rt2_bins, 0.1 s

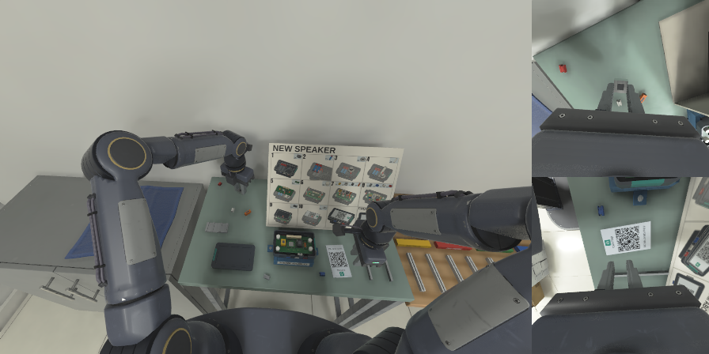R 324 -243 71, 0 0 -100, 100 3 0, 21. L 565 136 62, 3 -2 -100, -46 -89 1, 23. Base. Camera 52 5 695, 68 4 -73, 7 -100 0

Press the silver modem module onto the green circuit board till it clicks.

0 128 128 128 128 128 128 207 107 119 131 128 128 115 226 128 128 128
